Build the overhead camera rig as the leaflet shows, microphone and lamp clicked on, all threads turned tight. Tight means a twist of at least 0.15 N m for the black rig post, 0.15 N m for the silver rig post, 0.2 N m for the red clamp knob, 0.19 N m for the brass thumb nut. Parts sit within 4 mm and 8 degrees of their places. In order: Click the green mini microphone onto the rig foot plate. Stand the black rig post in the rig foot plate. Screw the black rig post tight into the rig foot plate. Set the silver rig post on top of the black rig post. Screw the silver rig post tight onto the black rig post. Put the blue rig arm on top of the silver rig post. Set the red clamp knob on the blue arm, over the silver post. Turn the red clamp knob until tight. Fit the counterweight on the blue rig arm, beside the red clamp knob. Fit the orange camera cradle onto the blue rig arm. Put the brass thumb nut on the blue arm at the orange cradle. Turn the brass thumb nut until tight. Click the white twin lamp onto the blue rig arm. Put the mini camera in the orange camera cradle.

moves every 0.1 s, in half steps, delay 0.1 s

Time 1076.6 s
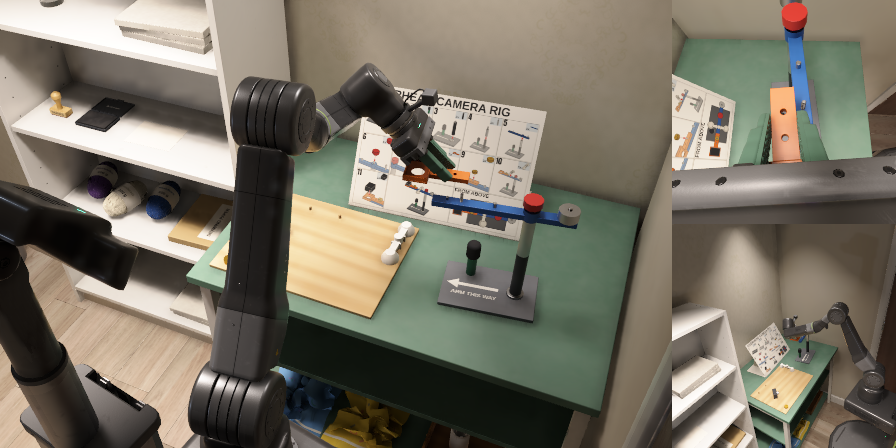C542 R546716519567571479471499404025e471638456

R510498471
R513500467
R510508471
R507512480
R501516490
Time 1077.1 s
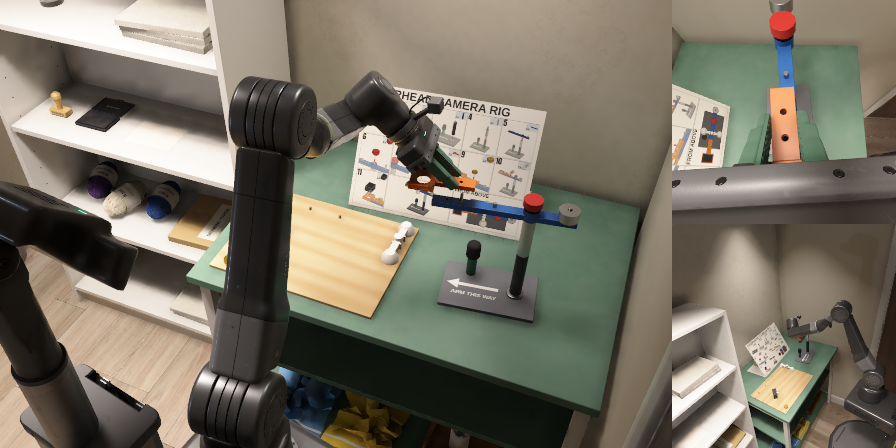C542 R549717513568571480472500404025e471636452

R500516496
R499512498
R499506498
R499502498
hold
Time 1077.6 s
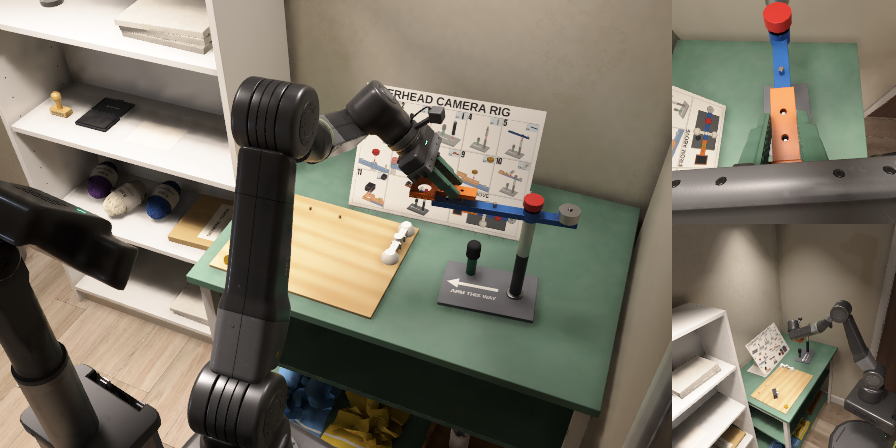C542 R549721512568571480472499404025e472636453

hold
R499502498
R499508498
R499514498500502500500
R499518498500504500500
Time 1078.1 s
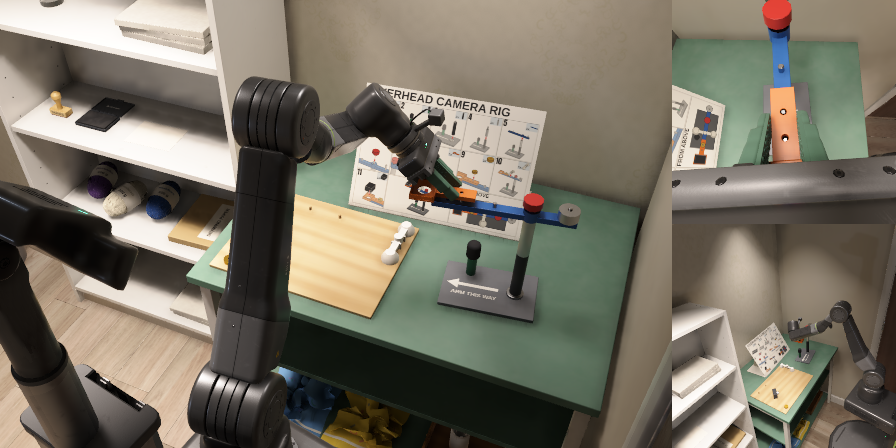C542 R549722512568571480472499404025e472637453

R499516498
R499510498
hold
R499500498501502502500
hold
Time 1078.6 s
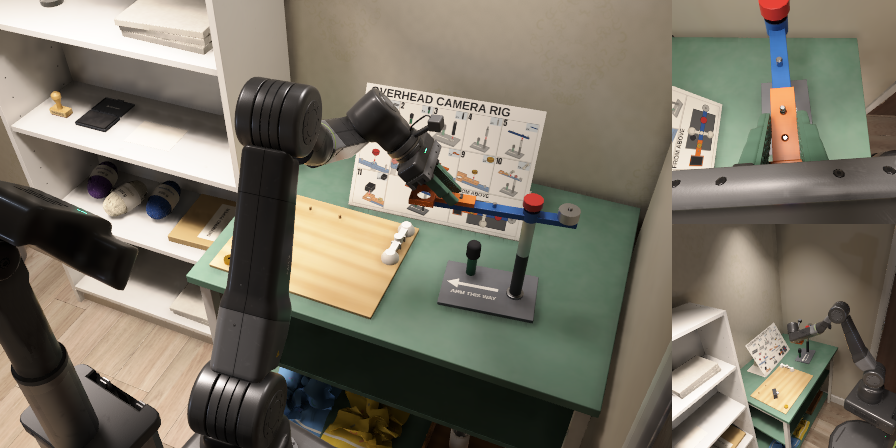C542 R549725512567571478470499405025e473638455

R501500497500500500500
hold
hold
R499498498
R499498498500500500518
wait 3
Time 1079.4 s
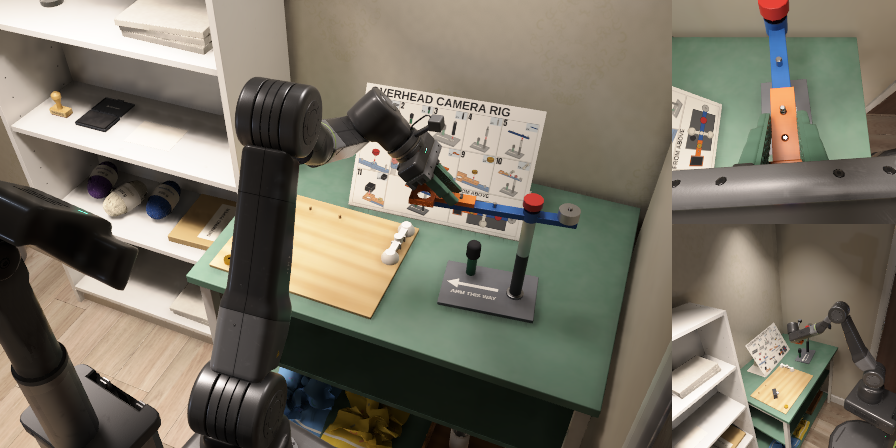C542 R549725512567571478470499405025e473638455

hold
hold
R500498500
R500490500
R497482499
R487470498
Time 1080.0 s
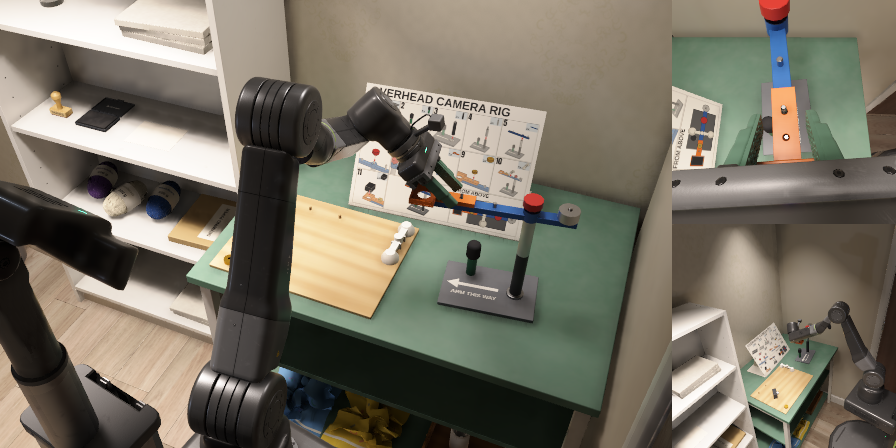C542 R549724512567571478470499405043e472638455

R475464501
R455460503
R436462506
R416468511499498503500
R403480514499494505500
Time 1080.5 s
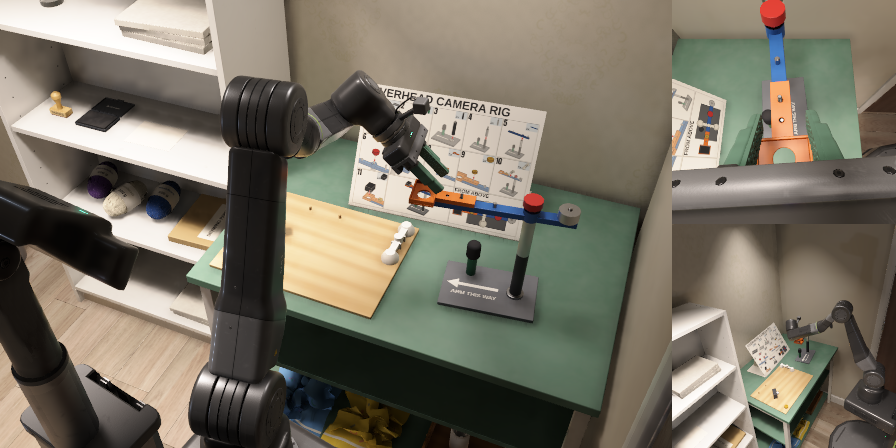C542 R537715514567571478470499405043e465634450

R396490513498488508500
R394498514496482512500
R395504516493476516500
R394510517493470520503
R395516516495470522500
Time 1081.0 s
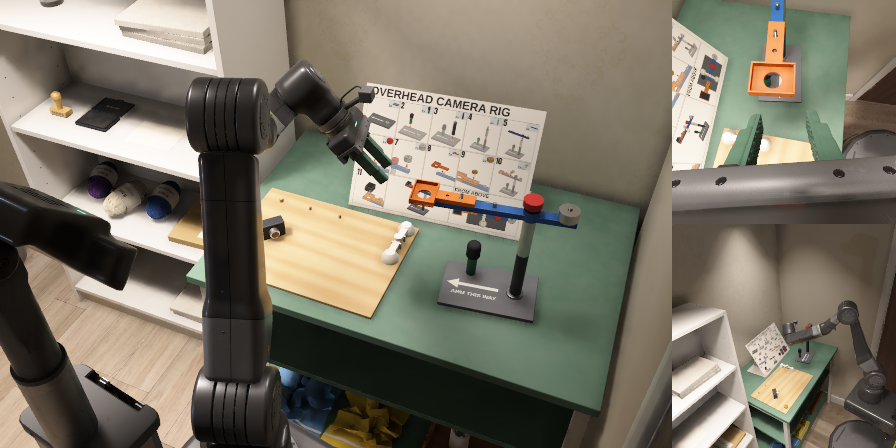C542 R509714519562577486486493401043e454630445

R394520514493470520500
R395526516493468520500
R397532515495468522500
R402538515493470523500
R402542515492470521500
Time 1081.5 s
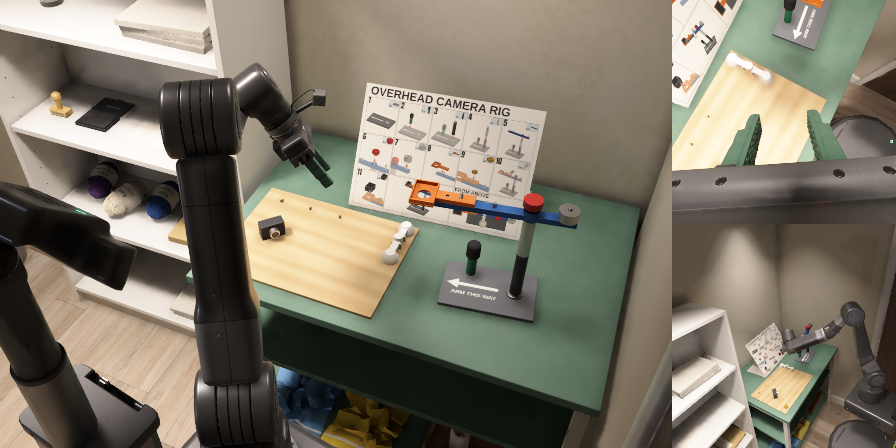C542 R481721523549587498517487402046e447630443

R403548514493468520500
R407554512495468522500
R413560510495470522500
R416566511495470522500
R420570511493468520500
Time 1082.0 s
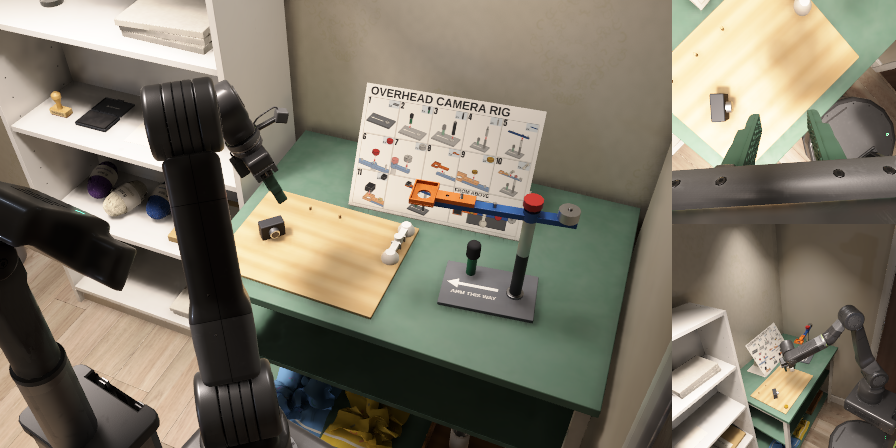C542 R458734527534594503544487411046e441632446

R425574510492468521500
R431578509493470523500
R434582507495470522500
R442582504495470519500
R451578504495472519500
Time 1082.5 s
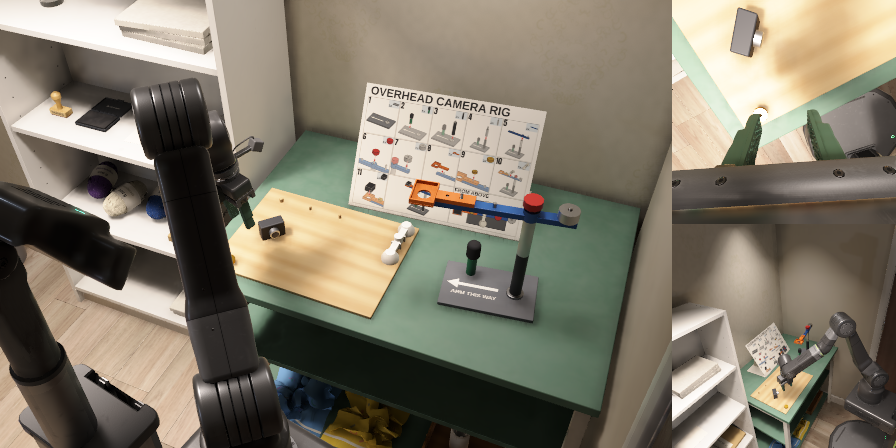C542 R436757530512599503572493431046e434640459

R463566504496478516500
R473550502496484512500
R483530499498490508500
R492516498500494504500
hold
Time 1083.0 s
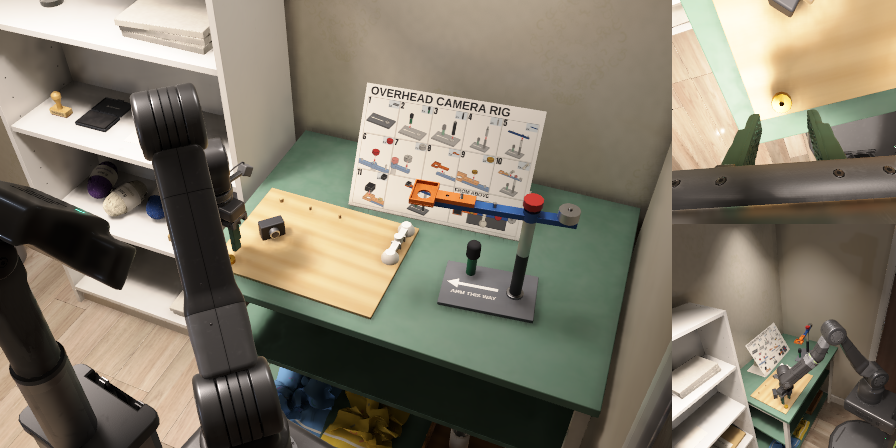C542 R428771531501600501583500444046e431646466

R499500498
hold
hold
R502508499498500501500
R502520499
R502534499
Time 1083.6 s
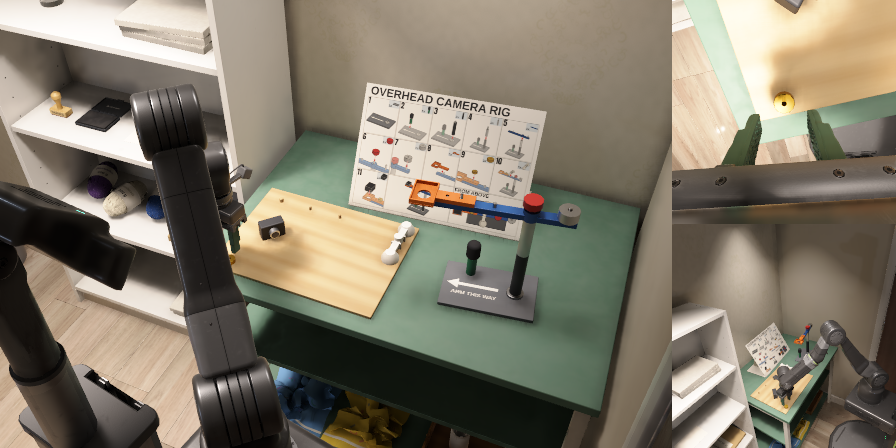C542 R428773531500600500583500444046e431648468

R502542499
R502540499
R502532499
R502520499
R501512497
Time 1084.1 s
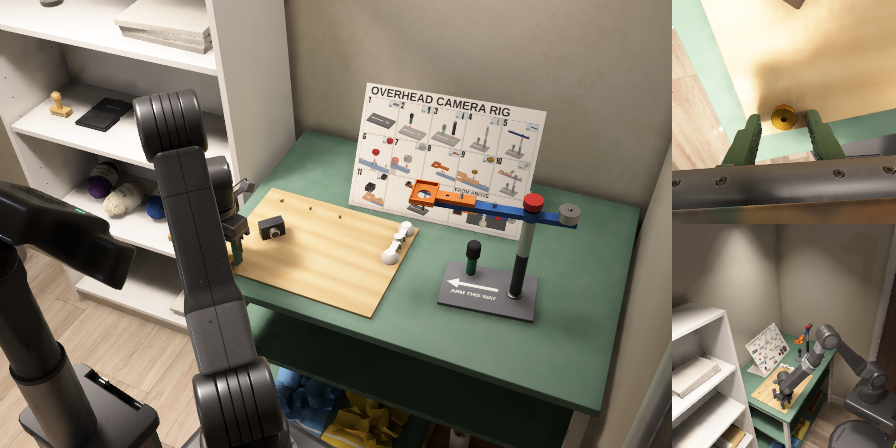C542 R428783532500600500583500444046e429653473

hold
hold
R502498499500500500460
R502498499500500500460
R501498497500500500460
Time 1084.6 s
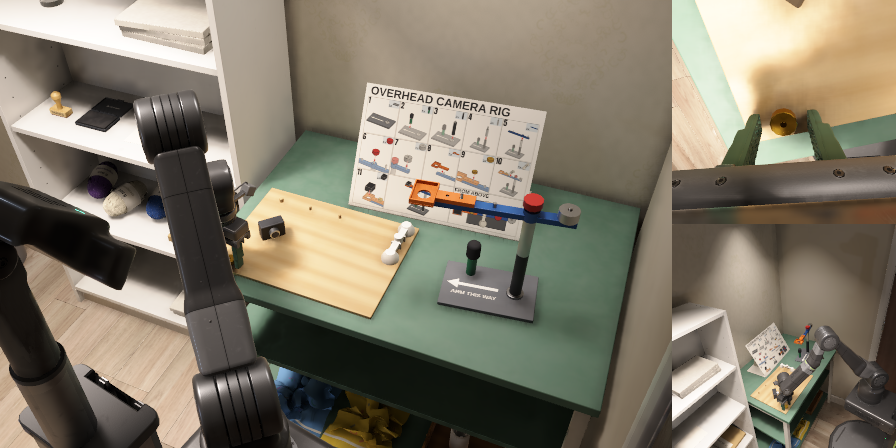C542 R428784532500600500583500444042e429653474

R499498498500500500460
R499498498500500500474
hold
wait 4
R502490499
R503480498
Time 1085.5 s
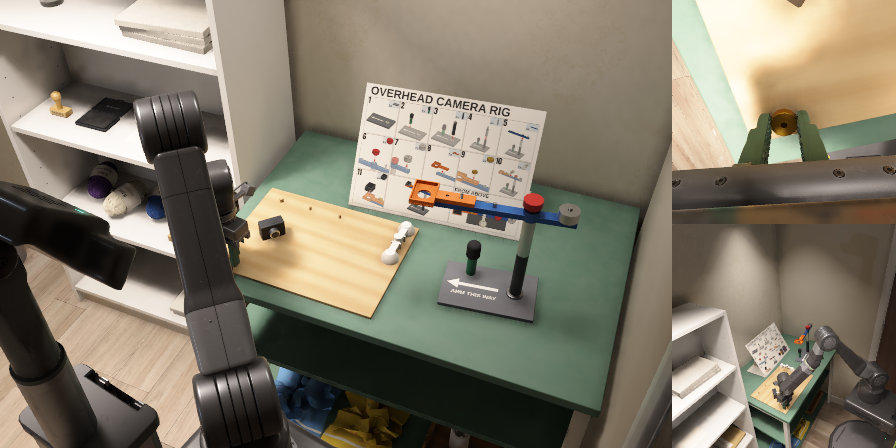C542 R428784531500600500583500444025e429653473

R507462496500502500500
R513444495
R525424495500504500500
R537412492500506500500
R548408490500508500500
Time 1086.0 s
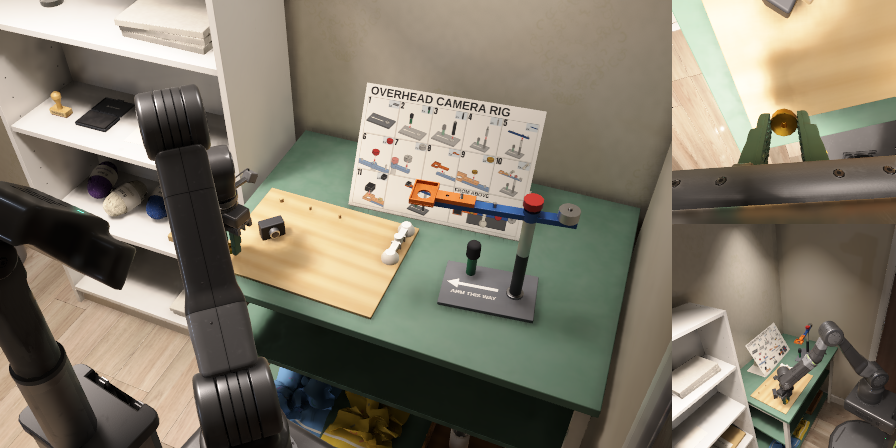C542 R431772531500600500582500443025e433647467

R557408489500508500500
R566412489500508500500
R570416488500510500500
R575422485500510500500
R580426485499508498500
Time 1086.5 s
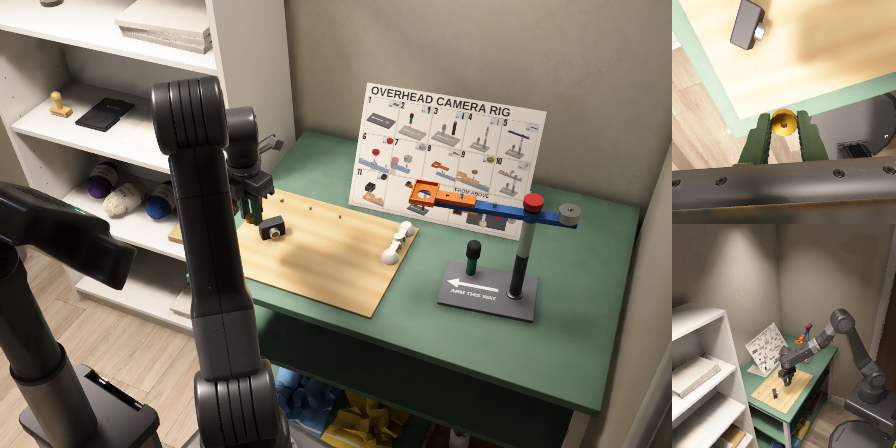C542 R448746528499600500577501436025e445634451

R586432484499508498500
R588438484500508500500
R593442484500510500500
R596448482499510498500
R599454483499508498500
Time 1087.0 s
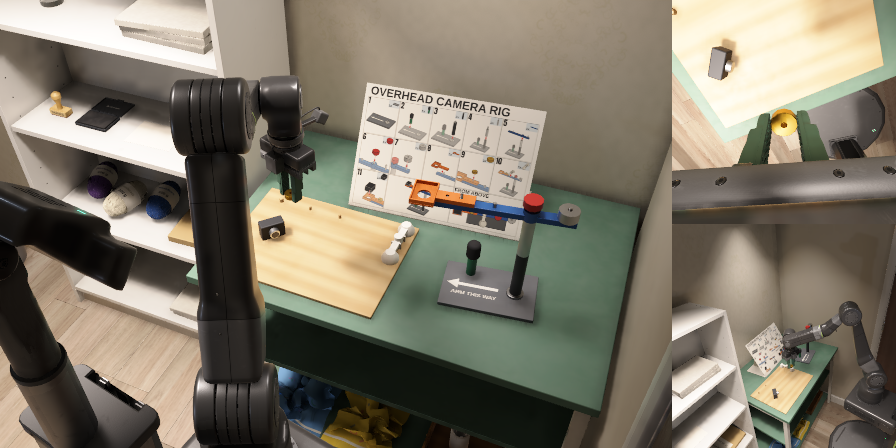C542 R472730524499600500571500429025e455630443

R599458483500508500500
R601462482500510500500
R603468480499510498500
R605472481499508498500
R605476481500508500500
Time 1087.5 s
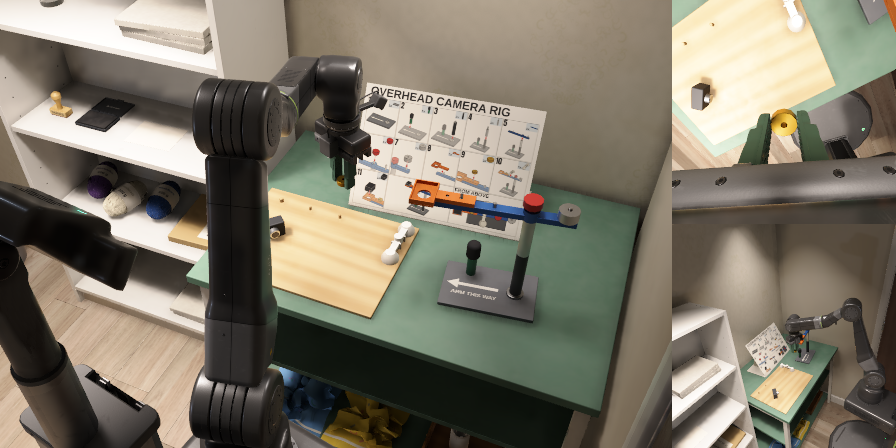C542 R500720520500600499565500424025e464630442

R605480481500508500500
R605482481499508498500
R607486480499510498500
R607488480500510500500
R603492480502508499500
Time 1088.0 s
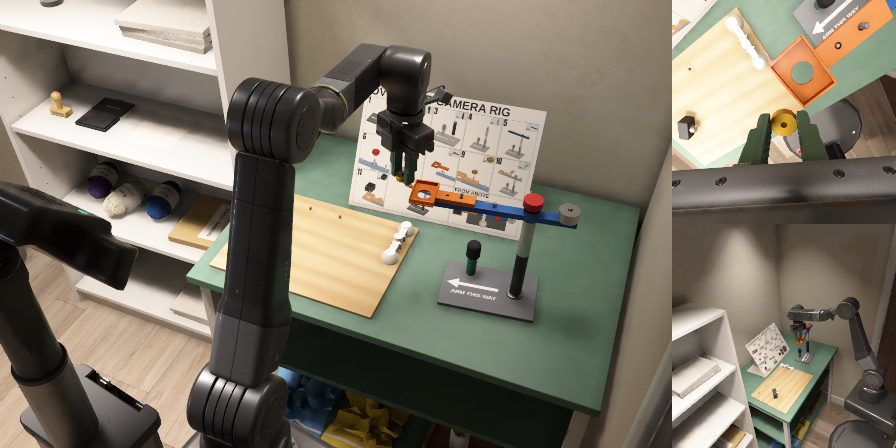C542 R529715515499600499558500419025e476634445

R594494481501508497500
R577496484499506498500
R559496490500504500500
R538498493
R519498496500502500500
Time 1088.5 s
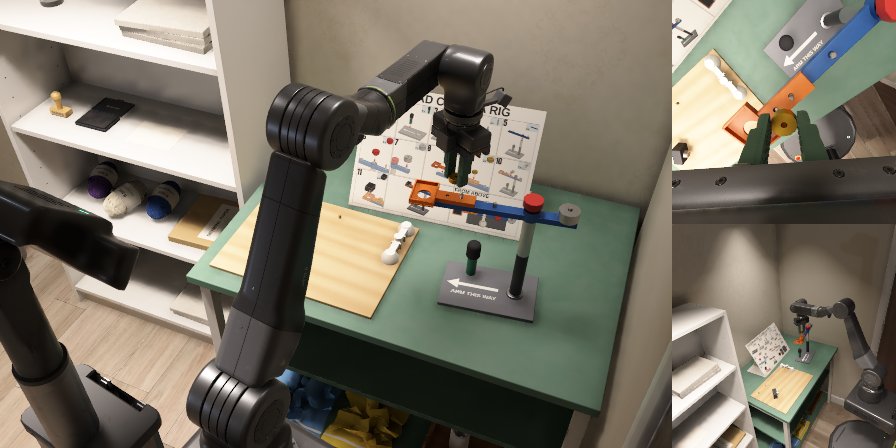C542 R550714512499600499554500416025e486638448

R505496497
R501498497
hold
hold
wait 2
R497498499
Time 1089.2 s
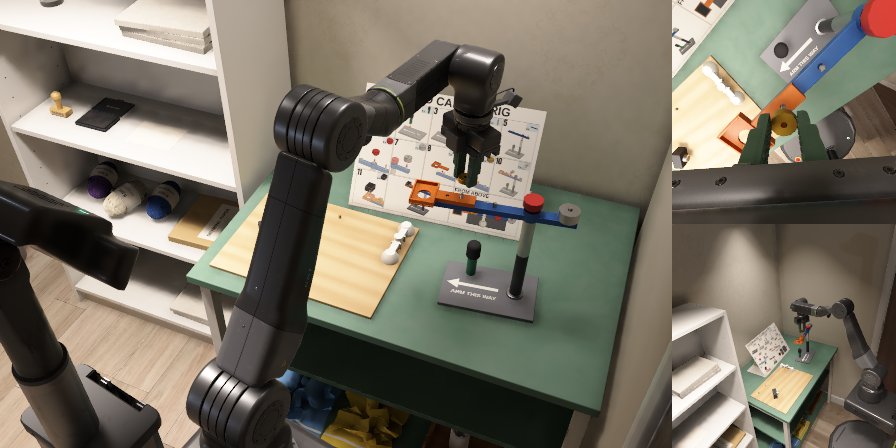C542 R552714511499600499553500415025e487639448

R496498500
hold
hold
hold
R498504497
R498510497
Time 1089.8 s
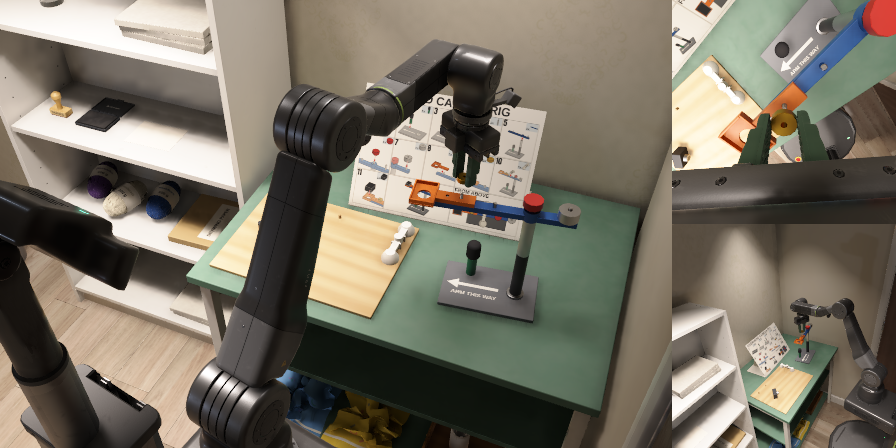C542 R552715512499600499553500415025e487638448

R498516497501500497500
R498520497
R498522497
R499522498
R499520498
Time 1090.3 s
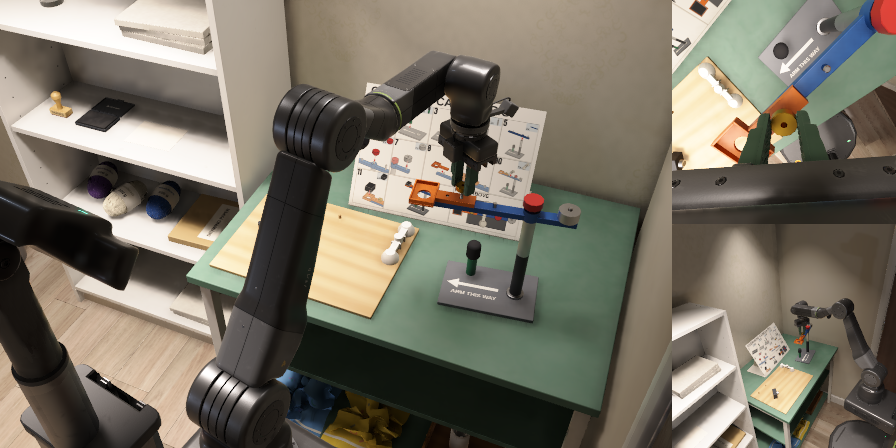C542 R551720511500600499553499415025e487639449

R499516498
R499510498
R499506498
R499506498
R499506498500502500500
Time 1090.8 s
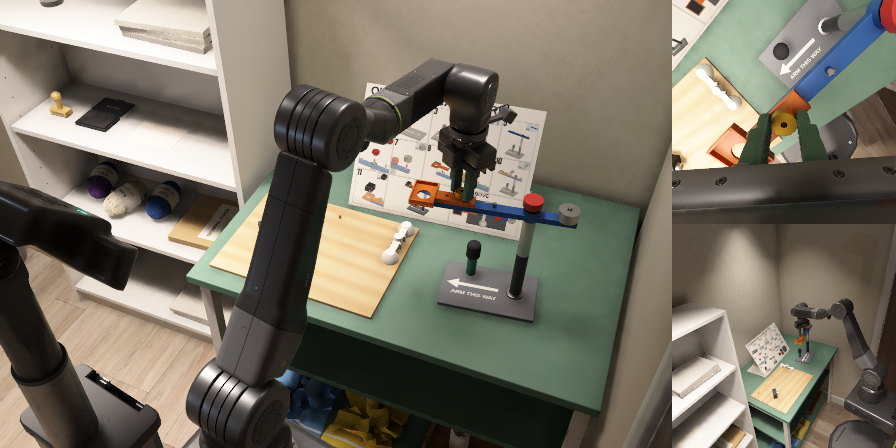C542 R551723511500600499553499415025e487639449

hold
hold
R499504498500544500500
R499502498500588500500
R499502498501606502500
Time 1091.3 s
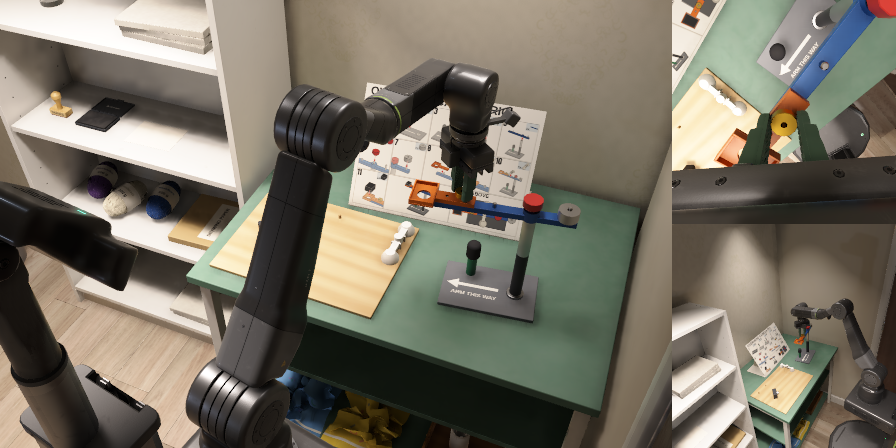C542 R551723511500600499524499403025e487639449

R499502498503610501500
R497502499500610500500
R497502499500610500500
R499502498500610500500
R499502498500610500500
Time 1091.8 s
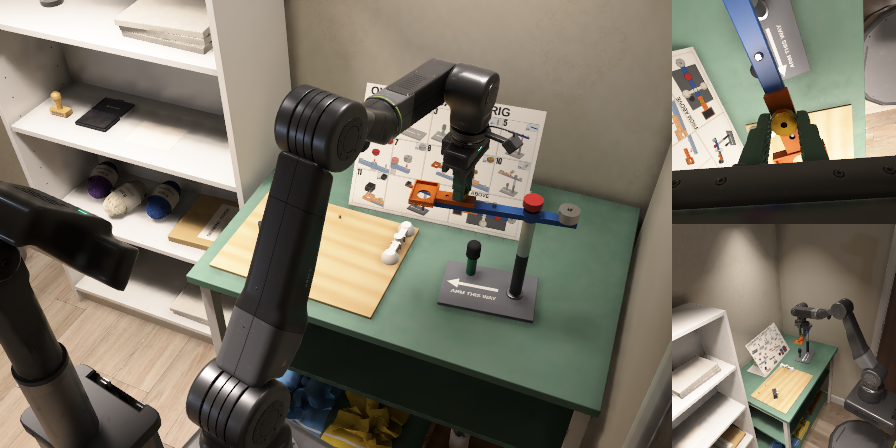C542 R551723511500600500430500428025e487639449

R497502499500608500500
R497502499500608500500
R497502499500610500500
R497502499500610500500
R497502499503610501500
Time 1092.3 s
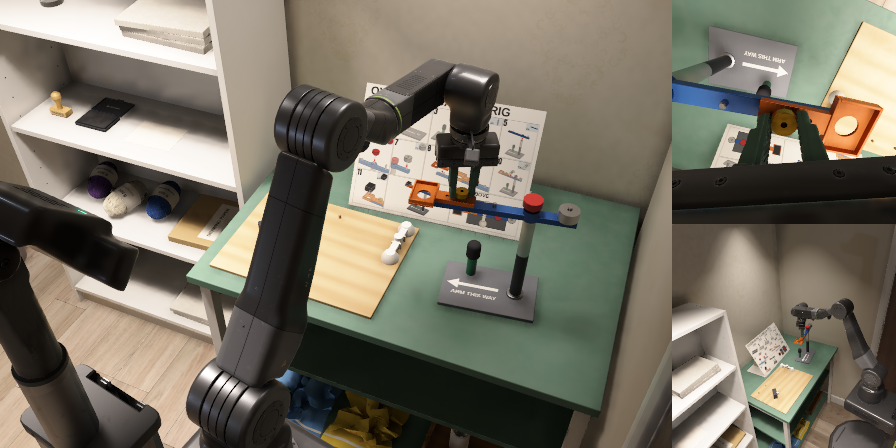C542 R551723511500600500402500520025e487639449

R497502499503610501500
R497502499500608500500
R497502499501608502500
R497502499501610502500
R497502499501610502500
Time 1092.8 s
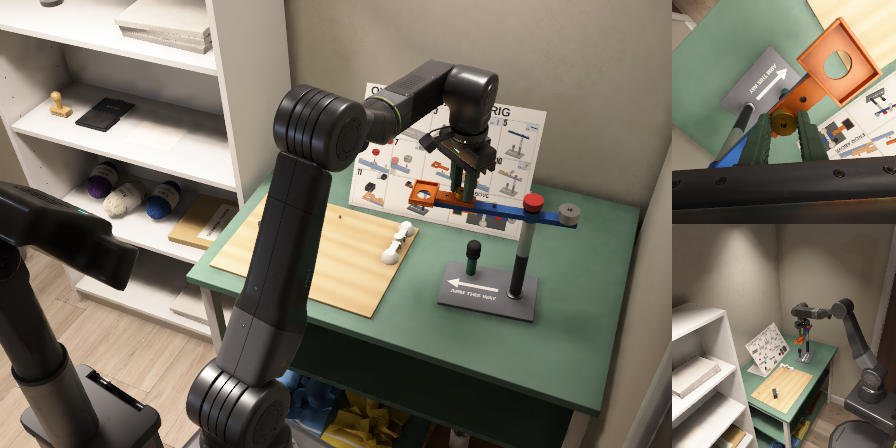C542 R551723511501600500465500594025e487639449

R497502499501610502500
R497502499501610502500
R497502499502608499500
R497502499502608499500
R497502499503610501500
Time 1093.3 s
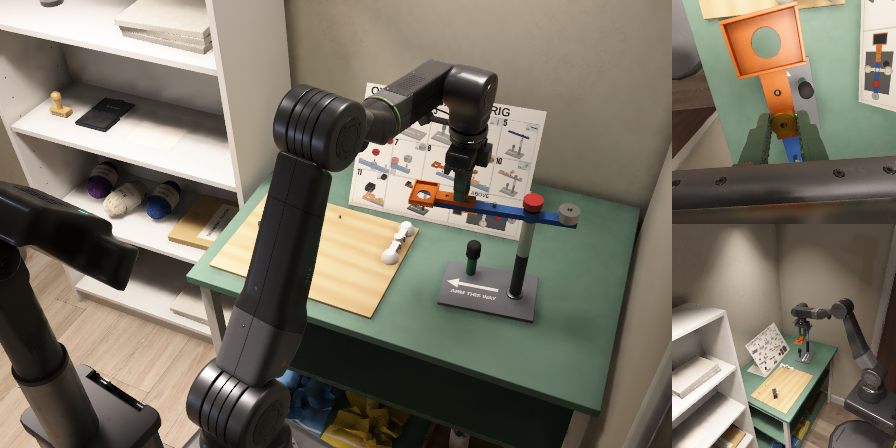C542 R551723511501600500560499580025e487639449

R497502499503610501500
R499502498500610500500
R499502498500610500500
R499502498500610500500
R499502498500602500500
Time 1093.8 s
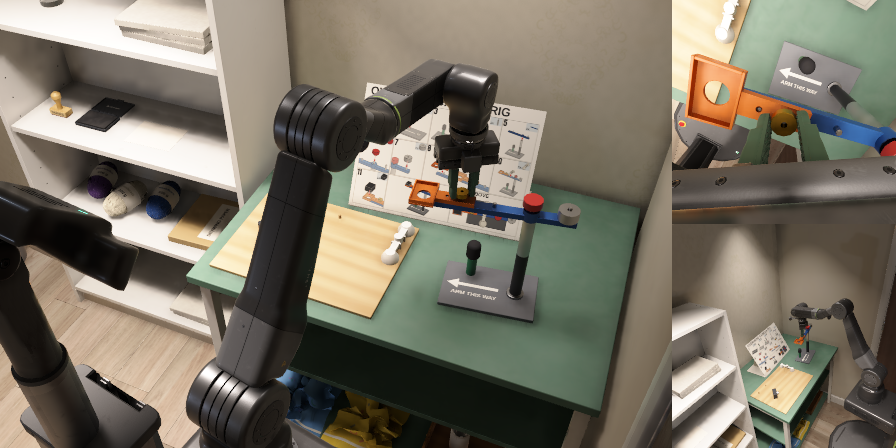C542 R551723511501600500600499491025e487639449

R497502499500564500500
R497502499500524500500
hold
hold
R499502498500500500511
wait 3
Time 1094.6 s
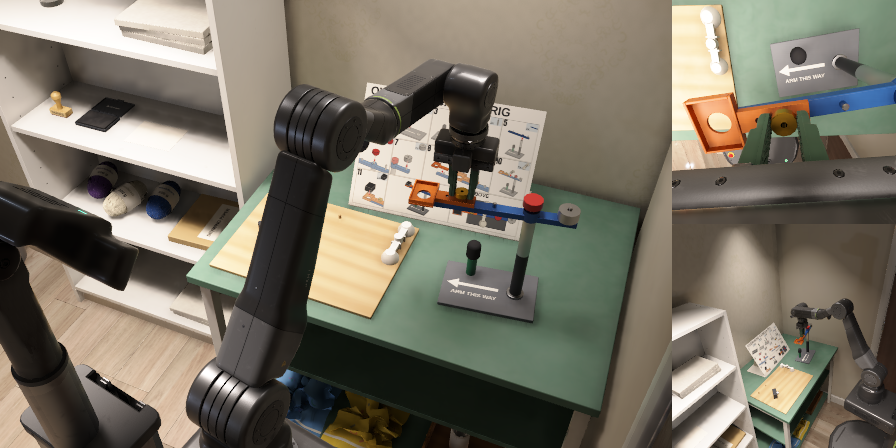C542 R551723511501600500593499464025e487639449

hold
hold
R497498499500494500500
R497498499500456500500
R499498498500416500500
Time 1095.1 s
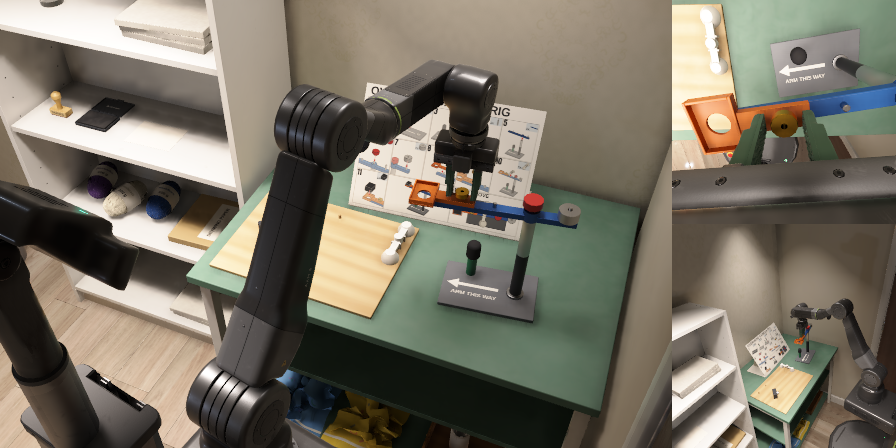C542 R551723511501600499595499469036e487639449

R499498498500398500500
R499498498500396500500
R499498498500394500500
R499498498500394500500
R499498498500394500500
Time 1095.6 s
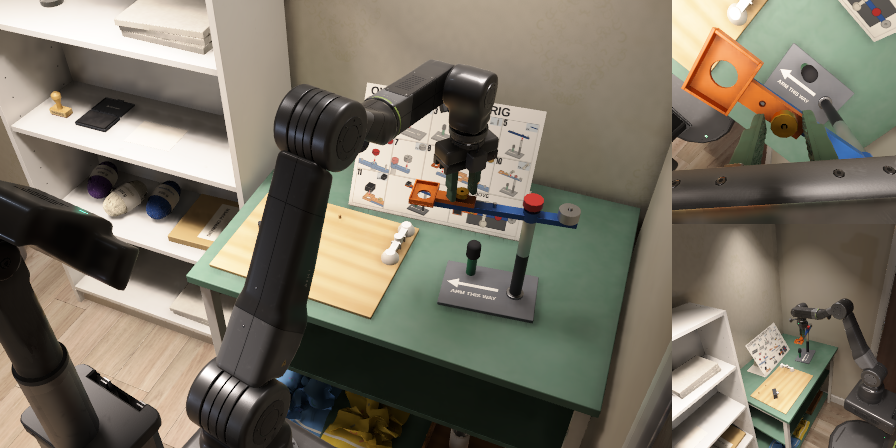C542 R551723511501600500581499559036e487639449

R499500498500394500500
R499498498500394500500
R499498498500394500500
R497498499500394500500
R497498499500394500500
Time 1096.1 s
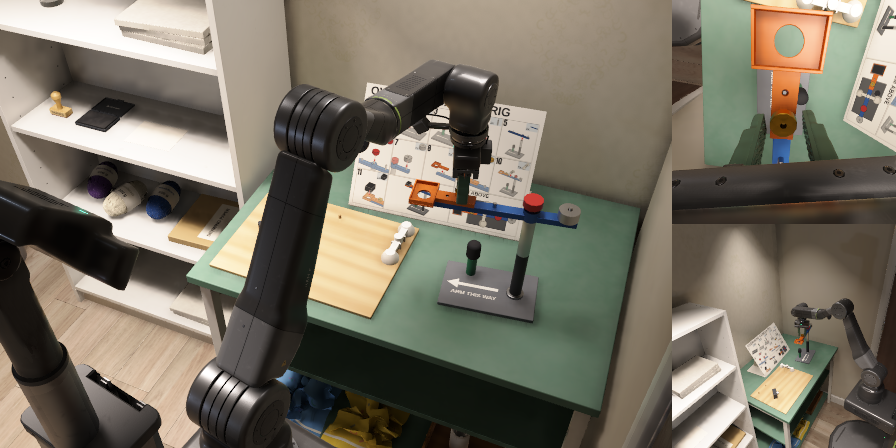C542 R551723511501600501495499600036e487639449

R499498498500394500500
R499498498500394500500
R499498498500396500500
R499498498501396497500
R499498498501394497500
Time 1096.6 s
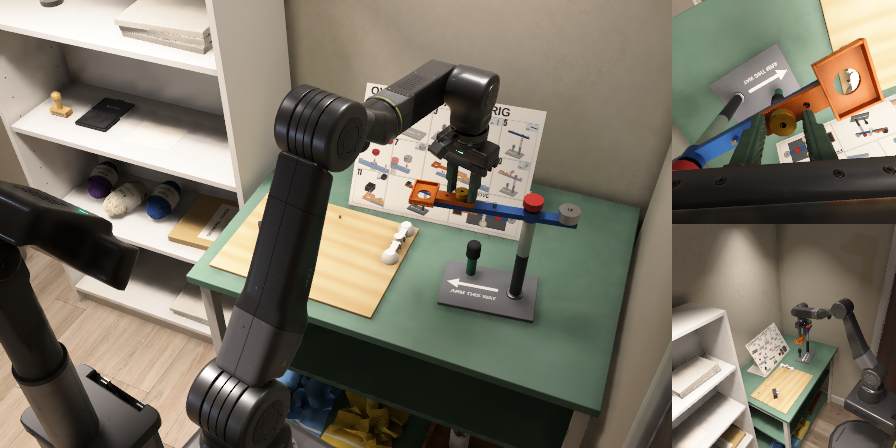C542 R551723511500600501414499551036e487639449

R496498498500394500500
R497498499500394500500
R499498498499394498500
R499498498499394498500
R499500498500394500500
